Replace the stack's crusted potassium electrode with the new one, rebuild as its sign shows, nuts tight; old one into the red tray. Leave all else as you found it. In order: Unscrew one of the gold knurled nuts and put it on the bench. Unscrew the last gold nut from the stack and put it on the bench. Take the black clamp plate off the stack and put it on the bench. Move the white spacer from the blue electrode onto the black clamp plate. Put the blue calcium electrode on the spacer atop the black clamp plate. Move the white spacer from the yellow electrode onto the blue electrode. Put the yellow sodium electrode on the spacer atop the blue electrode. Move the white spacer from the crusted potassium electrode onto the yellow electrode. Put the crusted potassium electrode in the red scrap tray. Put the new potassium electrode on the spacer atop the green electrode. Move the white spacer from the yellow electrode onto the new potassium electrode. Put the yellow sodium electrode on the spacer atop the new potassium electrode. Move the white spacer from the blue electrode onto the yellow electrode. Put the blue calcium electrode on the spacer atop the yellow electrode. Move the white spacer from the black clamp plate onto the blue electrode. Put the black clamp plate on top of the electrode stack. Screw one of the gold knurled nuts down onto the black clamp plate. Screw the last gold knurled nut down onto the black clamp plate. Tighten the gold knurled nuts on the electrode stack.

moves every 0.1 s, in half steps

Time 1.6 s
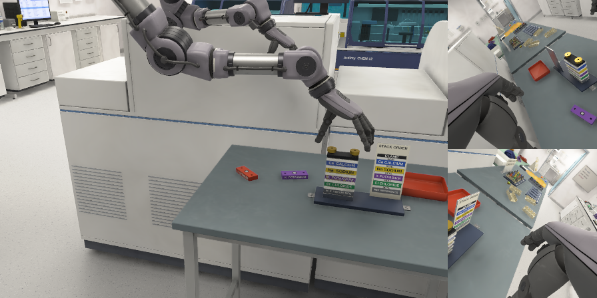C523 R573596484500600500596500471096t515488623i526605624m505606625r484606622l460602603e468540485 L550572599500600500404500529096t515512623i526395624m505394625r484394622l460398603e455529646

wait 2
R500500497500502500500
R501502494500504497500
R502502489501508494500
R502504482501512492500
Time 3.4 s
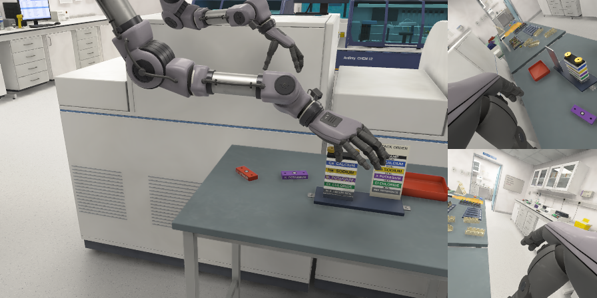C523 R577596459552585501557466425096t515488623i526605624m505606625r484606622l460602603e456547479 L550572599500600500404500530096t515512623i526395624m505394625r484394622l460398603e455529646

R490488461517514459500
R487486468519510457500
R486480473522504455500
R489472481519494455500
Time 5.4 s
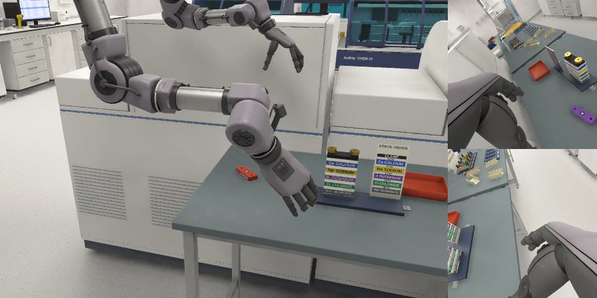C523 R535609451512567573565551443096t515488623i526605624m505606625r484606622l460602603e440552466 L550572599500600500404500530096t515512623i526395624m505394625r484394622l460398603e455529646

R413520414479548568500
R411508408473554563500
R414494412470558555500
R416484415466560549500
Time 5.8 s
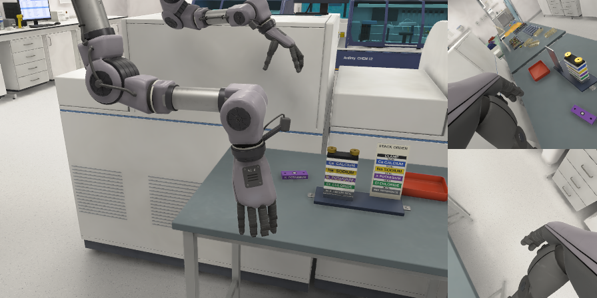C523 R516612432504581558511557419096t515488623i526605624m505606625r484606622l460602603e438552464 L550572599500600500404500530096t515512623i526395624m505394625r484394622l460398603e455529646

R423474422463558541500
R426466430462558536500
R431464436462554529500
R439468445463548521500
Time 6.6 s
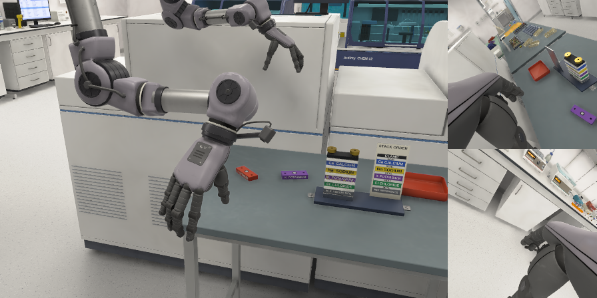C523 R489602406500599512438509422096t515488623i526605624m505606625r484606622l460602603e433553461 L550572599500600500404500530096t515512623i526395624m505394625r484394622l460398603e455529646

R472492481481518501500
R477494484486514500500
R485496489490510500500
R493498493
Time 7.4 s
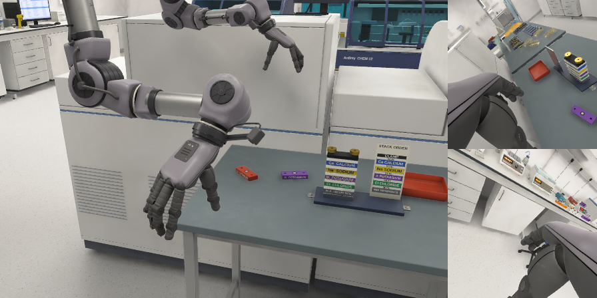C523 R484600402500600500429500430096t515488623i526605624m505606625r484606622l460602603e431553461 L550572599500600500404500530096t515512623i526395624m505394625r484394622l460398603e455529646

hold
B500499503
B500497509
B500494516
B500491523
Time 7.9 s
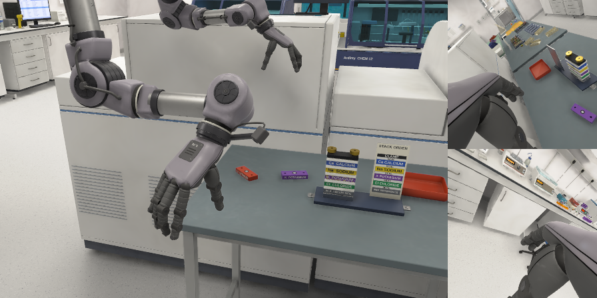C523 R486600403500600500431500428096t515488623i526605624m505606625r484606622l460602603e432553460 L548572601500600500404500527096t515512623i526395624m505394625r484394622l460398603e452529645

B501488530
B501486536
B501483544
B501481550
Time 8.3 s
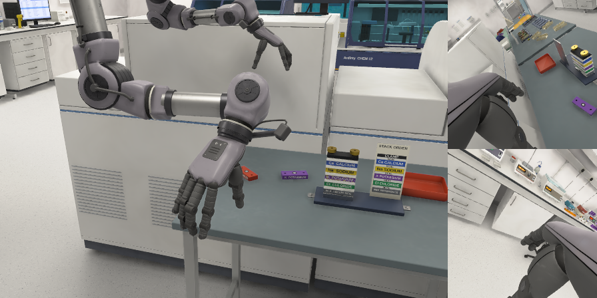C523 R498600404500600500438500421096t515488623i526605624m505606625r484606622l460602603e438553455 L539572607500600500402500517096t515512623i526395624m505394625r484394622l460398603e439529642

B502478556
B502477560
B502475565
B502474569
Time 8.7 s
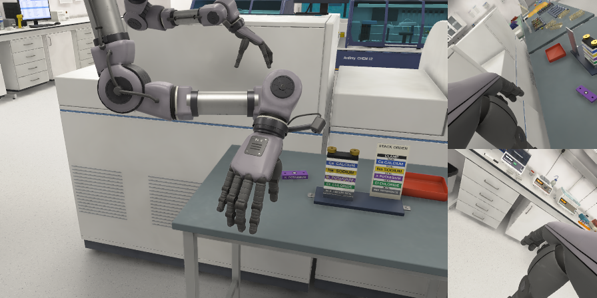C523 R518600409500600500453500412096t515488623i526605624m505606625r484606622l460602603e450553449 L523572616500600500400500500096t515512623i526395624m505394625r484394622l460398603e418529633

B502471575
B503470579
B503469580
B503468583
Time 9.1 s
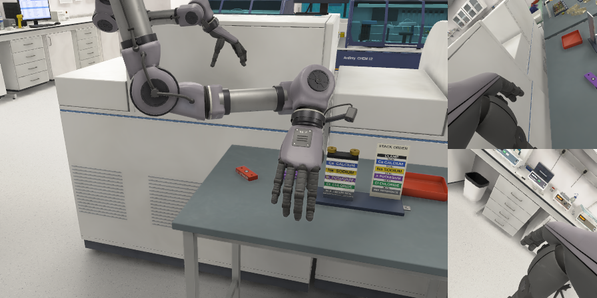C523 R541600421500600500474499403096t515488623i526605624m505606625r484606622l460602603e466553444 L500572624500600500403500478096t515512623i526395624m505394625r484394622l460398603e394529617

B503467586
B504467587
B504467586
B504466589
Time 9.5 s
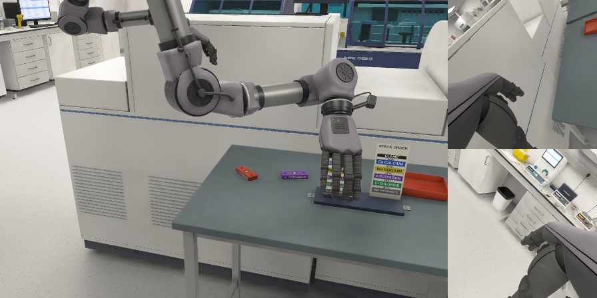C523 R564600439500600500499500400096t515488623i526605624m505606625r484606622l460602603e485553444 L473572626500600500411500454096t515512623i526395624m505394625r484394622l460398603e372529593

B503466589
B503466588
B503468584
B503469582
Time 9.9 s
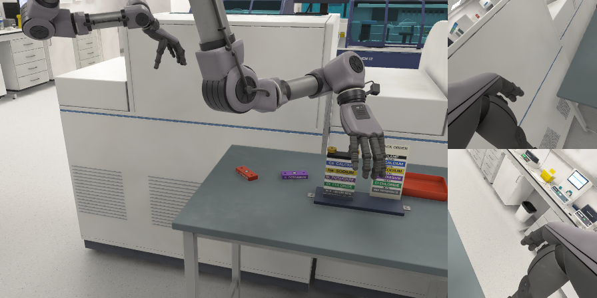C523 R581600463500600499524499403096t515488623i526605624m505606625r484606622l460602603e504553448 L446572620500600500426500433096t515512623i526395624m505394625r484394622l460398603e357529563

B503470579
B503470578
B503472573
B502474569
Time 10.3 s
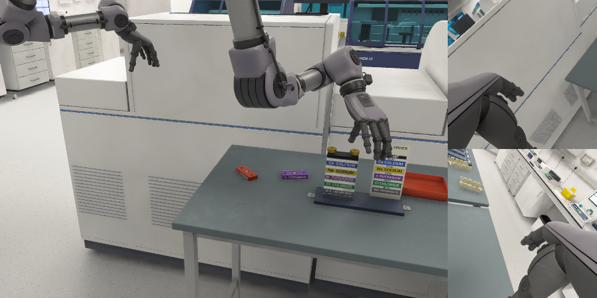C523 R591600488500600499545499411096t515488623i526605624m505606625r484606622l460602603e519553455 L424572611500600500443500418096t515512623i526395624m505394625r484394622l460398603e350529535

B502475565
B502476561
B502479555
B501482549
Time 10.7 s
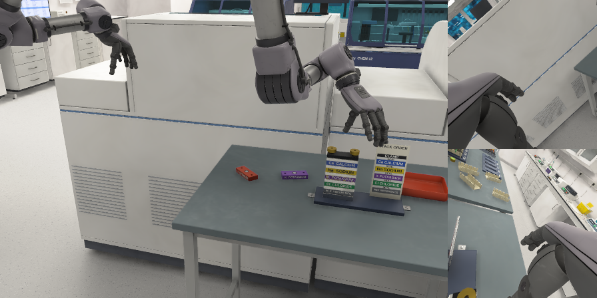C523 R595600508500600499561499420096t515488623i526605624m505606625r484606622l460602603e530553464 L409572599500600500458500409096t515512623i526395624m505394625r484394622l460398603e349529512

B501484543
B500486537
B500488530
B500491522
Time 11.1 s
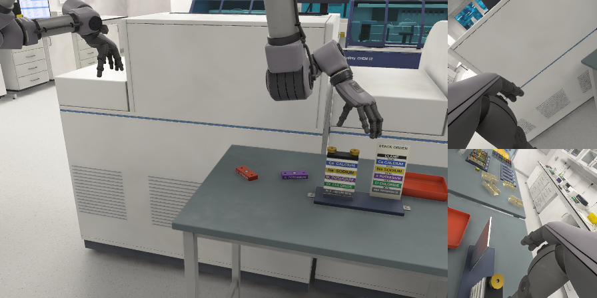C523 R595600521500600500569500428096t515488623i526605624m505606625r484606622l460602603e535553470 L400572591500600500469500405096t515512623i526395624m505394625r484394622l460398603e351529497

B501494515
R500500500 B500497508
hold
hold
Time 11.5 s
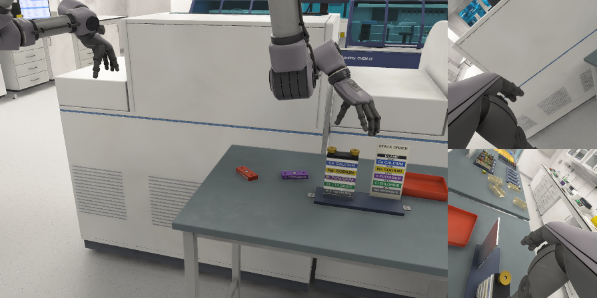C523 R595600525500600500571500430096t515488623i526605624m505606625r484606622l460602603e537553471 L398572589500600500471500404096t515512623i526395624m505394625r484394622l460398603e351529493

hold
hold
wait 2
Rr500499500
Rr502480500l502492504
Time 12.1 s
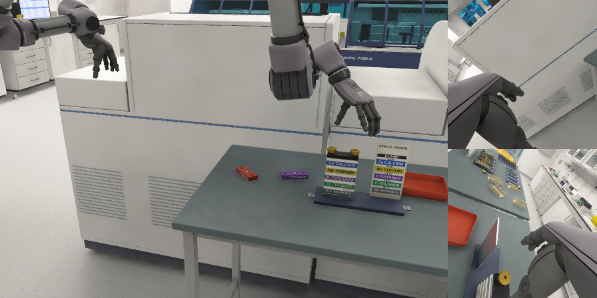C523 R595600525500600500571500430096t515488623i526605624m505606625r484606622l460602603e537553471 L398572589500600500471500404096t515512623i526395624m505394625r484394622l460398603e351529493

Rr504448487l508464505
Rr505439457l512440485
Rr502460448l510448457
Rr500487464l504475456
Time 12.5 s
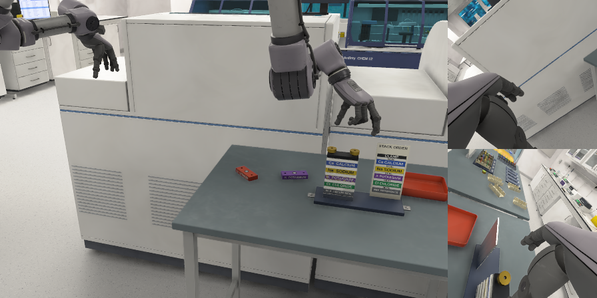C523 R595600525500600500571500430096t515488623i526605624m505606625r489540582l473540587e537553471 L398572589500600500471500404096t515512623i526395624m505394625r484394622l460398603e351529493

Rr500499485
Rr500500495l500501491
R500502500t500501501i500499501m500498500l500501496
R502512496500506500500t500505501i500495501m500495500
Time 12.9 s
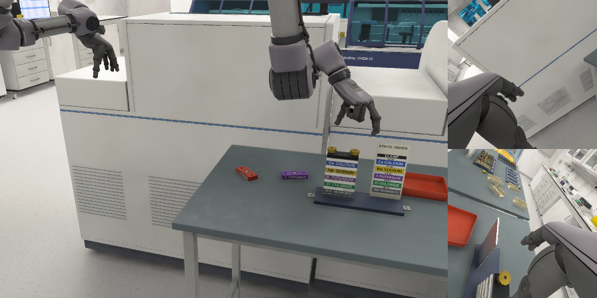C523 R595600525500600500571500430096t515488623i526605625m505606625r489540567l473537561e537553471 L398572589500600500471500404096t515512623i526395624m505394625r484394622l460398603e351529493

R501524492500512500500t500508501i499492501m500492500
R501532492500512500500t500510501i499492500m500490500
R501532494500508500500t500510500i500495498m500489500
R500522497t500510500i500497498m500489500
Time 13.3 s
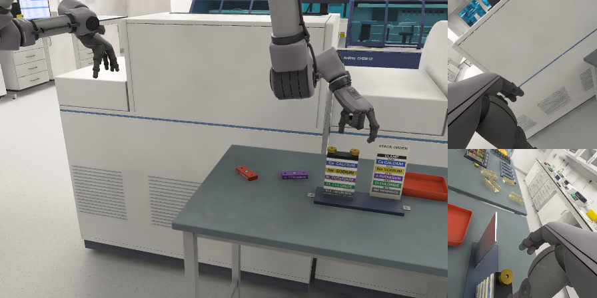C523 R595606523500600499566500425078t515500624i525593626m505594625r489540567l473537560e537553472 L398572589500600500471500404096t515512623i526395624m505394625r484394622l460398603e351529493

R500508500t500510500i500496499m500489500
Rt500511500i499493500m500490500
Rt500511500i499490500m500490500
Rt500504500i499490500m500495500
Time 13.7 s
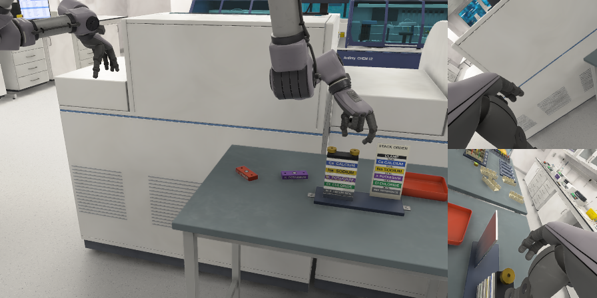C523 R595607523500600500566500425055t515513624i524585625m505581625r489540567l473537560e537553472 L398572589500600500471500404096t515512623i526395624m505394625r484394622l460398603e351529493

Rt500503500i500495500m500496500
Rt500503500i500495500
Rt500506499m500496499r500501499l500500499
Rt501522496i499489499m500489497r500500497l500500498
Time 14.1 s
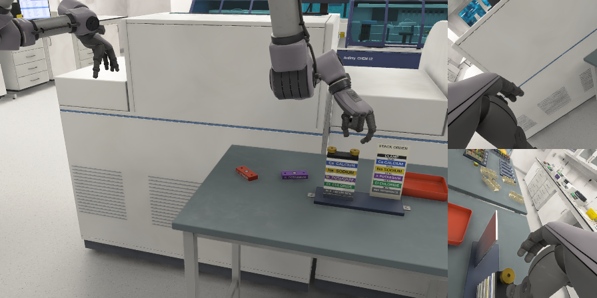C523 R595607523500600500566500425044t515517624i523578625m505576625r489540566l473538560e537553472 L398572589500600500471500404096t515512623i526395624m505394625r484394622l460398603e351529493

R500506500500508500500t499500500i500499500m500499500r500500499l500500499
R501518502500520500500m500504501r500500501l500500501
R503530500500536500500t499489502l500500501
R503542500500552500500
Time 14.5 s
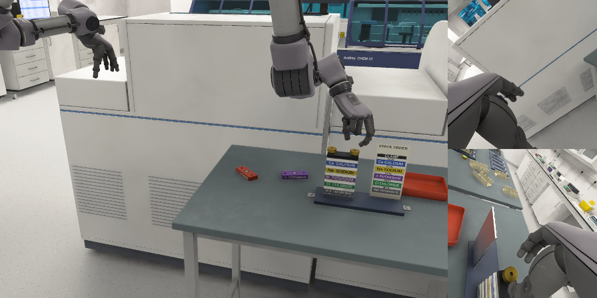C523 R595611523500600500555500416042t514519624i523576625m505576625r489540566l473537560e539552476 L398572589500600500471500404096t515512623i526395624m505394625r484394622l460398603e351529493

R503542500500556500500
R500532500500550500500
R499518498500532500500
R502508499500514500500
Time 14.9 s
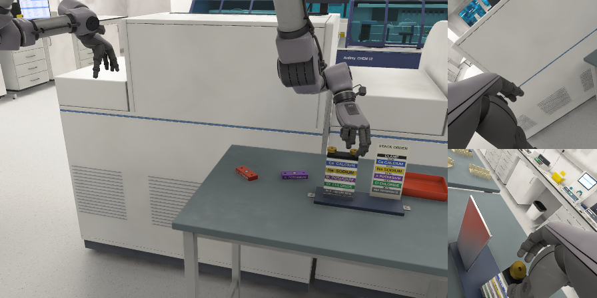C523 R595618523500600500523500403044t514517625i523576625m505577625r489540566l473537560e543548484 L398572589500600500471500404096t515512623i526395624m505394625r484394622l460398603e351529493

hold
hold
hold
R500502500t501505500i500496500m500497500
R500502497t501509500i499493500m500493500
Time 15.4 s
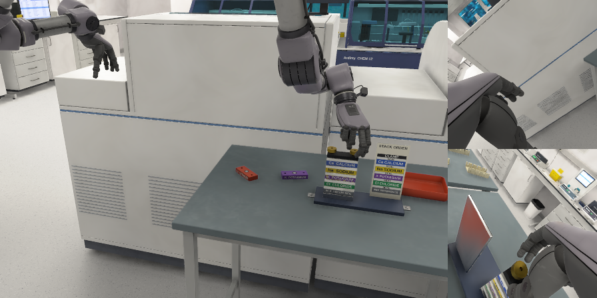C523 R596618523500600500522500402042t515518625i523576625m505576625r489540566l473537560e544548485 L398572589500600500471500404096t515512623i526395624m505394625r484394622l460398603e351529493

R500504497t500511500i499490500m500491500
Rt500511500i499490500m500490500
R502502499500498500500t500504500i499495500m500495500
R500500500500494500500t500499500i500495500m500495500
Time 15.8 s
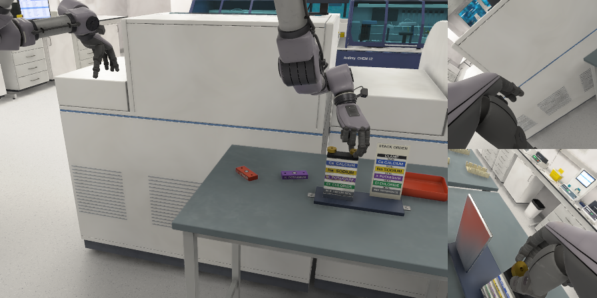C523 R596618523500600500522500403022t515528625i522565626m505566625r489540566l473537560e544548485 L398572589500600500471500404096t515512623i526395624m505394625r484394622l460398603e351529493

R500500500500482500500t501511496i500494498m500495498r500500499
R498500501500466500500t504532487i499485495m500487494r500500497l500500498
R498500501501442502500t506546475i498477490m500479489
R498500501500422500500r500500497l500500497
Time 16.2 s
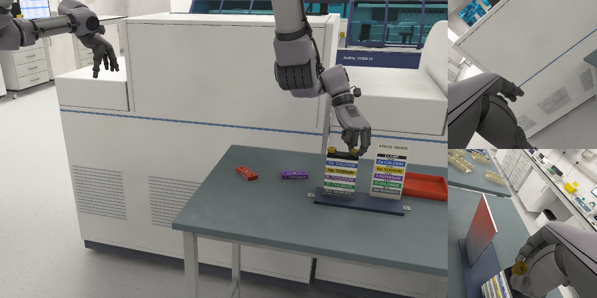C523 R596619523499600500545500411017t516531624i522563625m505564625r489540564l473538558e540550480 L398572589500600500471500404096t515512623i526395624m505394625r484394622l460398603e351529493

R498500501502400499500t504543477i498476490m500479489r500500497
R497500500502388499500t504540479i498478491m500480490r500500497l500500498
R497500500502380499500t503537482i498480492m500482491r500500497l500500498
R497500500502376499500t503532486i499483494m500485493r500501497l500500498
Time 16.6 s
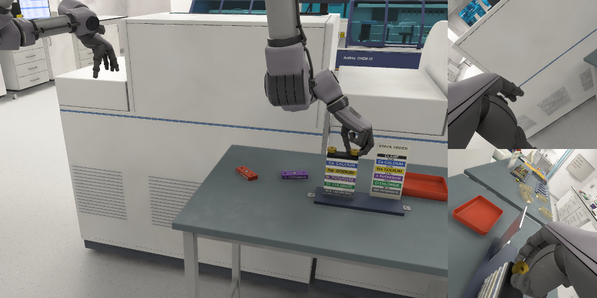C523 R595619523500600500595500468017t516531624i522563625m505564625r489540560l473538555e533554460 L398572589500600500471500404096t515512623i526395624m505394625r484394622l460398603e351529493

R497500500502378499500t502528489i499485495m500487495l500501498
R496500498500378500500t502525491i499487496m500488496r500501498l500501498
R496500498501380502500t501523492i499488496m500489496r500501498l500501498
R498500497503382500500t501521492i499489496l500501498
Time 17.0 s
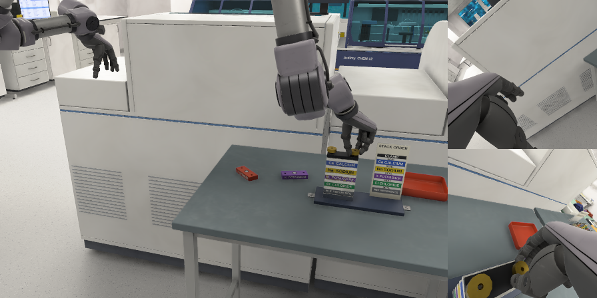C523 R595619523500600499586501551018t515531624i522563625m505565625r488542557l473539553e538551439 L398572589500600500471500404096t515512623i526395624m505394625r484394622l460398603e351529493

R498500497503388500500t501520493m500489495r500501499
R498500497501394502500t501522492r500501499l500501499
R499500498501400502500t502527490i499485495m500486494l500501499
R499500498501402502500t503531487i499484494m500484493
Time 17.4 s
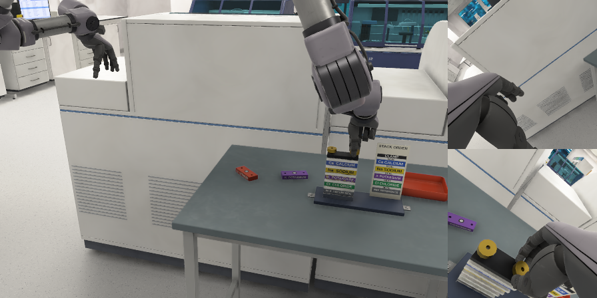C523 R595619522501600499525500597018t514531624i522563625m505565625r488543556l472540551e554543431 L398572589500600500471500404096t515512623i526395624m505394625r484394622l460398603e351529493

R500500497500404503500t504533486i499483494m500483493
R500500497500400503500t504532486
R500498497500398503500
R502498499500388503500t504531487i499484495m500484493
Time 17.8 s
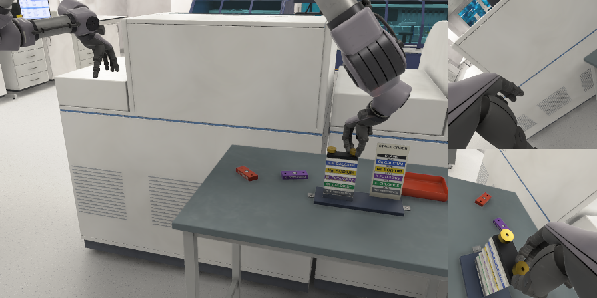C523 R595619522502600500456501590017t514531624i522563625m505565625r488543556l472540551e569537438 L398572589500600500471500404096t515512623i526395624m505394625r484394622l460398603e351529493

R502500499500384503500
R500498500500388503500t504529488i499485495m500485493
R500498500500398503500t504527489i499486495m500486494
R498498501500430503500t503525490i499487495m500487494
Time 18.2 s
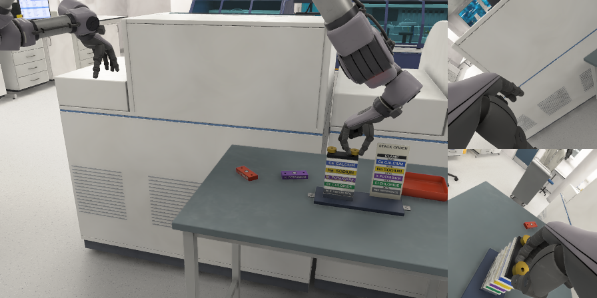C523 R596618522501600501406500533018t514531624i522563625m505565625r488543556l472540551e571539461 L398572589500600500471500404096t515512623i526395624m505394625r484394622l460398603e351529493

R498498501497468502500t503524491i499488496m500487495
Rm500488495
Ri499489496
R497498500500500500500t502522493i499490497m500490496
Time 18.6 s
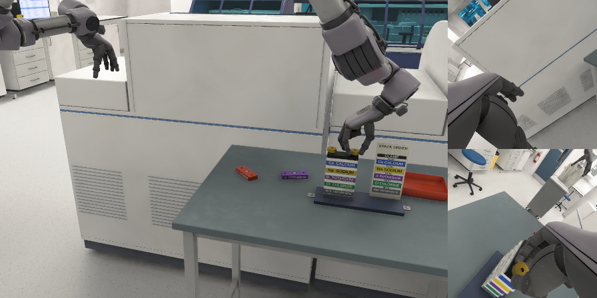C523 R596618522500600500402500520018t515530624i522562625m505564625r488543556l472540551e570539466 L398572589500600500471500404096t515512623i526395624m505394625r484394622l460398603e351529493

Rt501510497i500495498m500495498
R498500501500502500500t500500499i500501500m500501500
R498500501500534500500t500500499
R498498501500576500500t500501500i500501500m500501500
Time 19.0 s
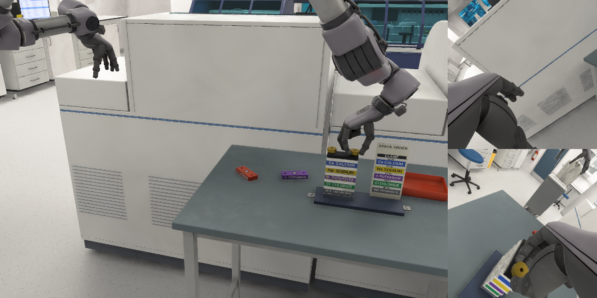C523 R595618522500600500404500528022t515527624i522564625m505565625r488543556l472540551e570539463 L398572589500600500471500404096t515512623i526395624m505394625r484394622l460398603e351529493

R493498505500604500500t500501500i500501500m500501500
R489498515501612502500t500499500i500502500m500502500
R498498526503614500500t501495500i501505500m500505500r500499502l500499501
R519498533503614500500t502495499i501508500m500508500r500499505l500499504
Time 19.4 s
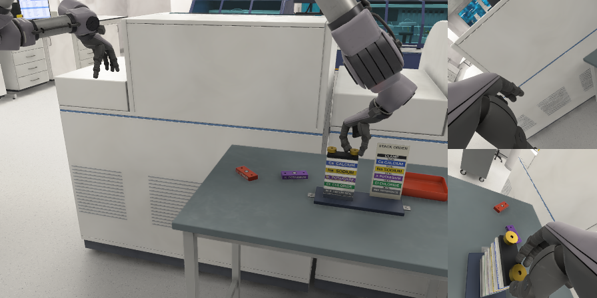C523 R595618524501600498451502587032t513521625i522567625m505568625r488543556l472540551e569538442 L398572589500600500471500404096t515512623i526395624m505394625r484394622l460398603e351529493

R523498543504588502500t503496499i501508500m500508500r500497506l501498506
R509498548504544499500m500504500r500498506l501498505
R488498542503516498500m500501500r500499505l500499504
R470498533502508499500t503509500l500500503
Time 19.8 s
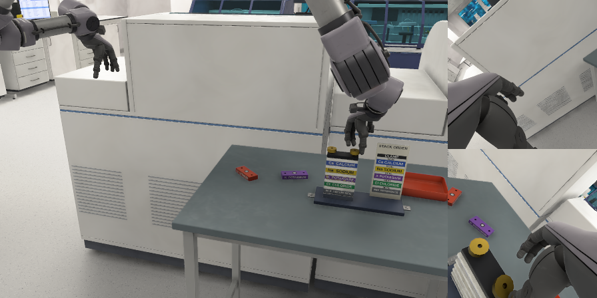C523 R598618532500600500489500599052t510508624i523574625m505575625r489540564l473537557e563542443 L398572589500600500471500404096t515512623i526395624m505394625r484394622l460398603e351529493

R457498515501506502500t507513500r500500502
R451500496501506502500t511513500
R458502478500508503500t517514501
R466504463498510504500t523509501
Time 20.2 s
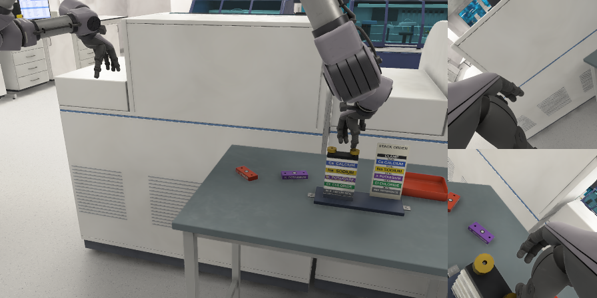C523 R591617532500600501491499600036t512524623i523575625m505575625r489540566l473538559e559544440 L398572589500600500471500404096t515512623i526395624m505394625r484394622l460398603e352529493

R505504458497508500500t508499501
R535498473499506498500t498495501
R540500491500506500500t494494501
R540500508500506500500
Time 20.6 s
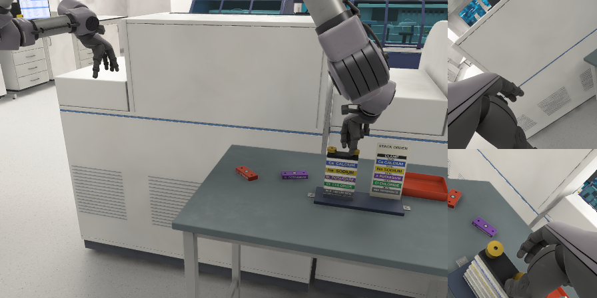C523 R594618526499600500496500600041t520519625i523575625m505575625r489540566l473538559e561541435 L397572589500600500471500404096t515512623i526395624m505394625r484394622l460398603e351529493

R537498528502504499500t493499500
R523496543502504499500t493504499
R495496545502504499500t496509499
R472498537500504500500t500511499
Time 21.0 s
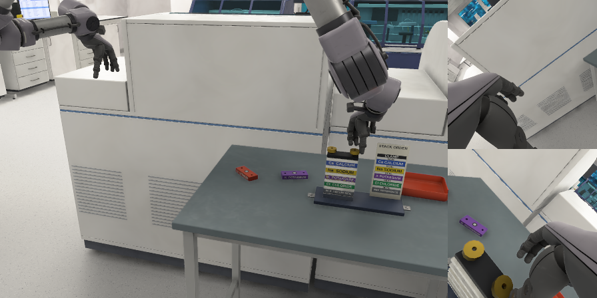C523 R599618532500600500500500600047t509512624i523575625m505575625r489540566l473538559e562543441 L398572589500600500471500404096t515512623i526395624m505394625r484394622l460398603e351529493

R458500517500506500500t504510499
R453502496t507506500
R466504475500506500500t505501500
R488500465500506500500t503498501
